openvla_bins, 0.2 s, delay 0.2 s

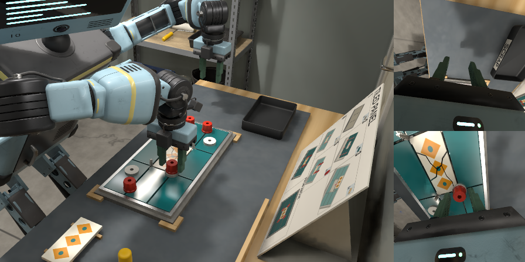R -62 81 956, -4 83 56, 88 29 -37, 43. L 45 -178 1253, -3 83 56, 86 30 -41, 47. Base. Camera 666, 4 -83 -55

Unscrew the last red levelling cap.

128 128 128 128 128 128 6 128 128 128 128 128 128 108 128 128 128
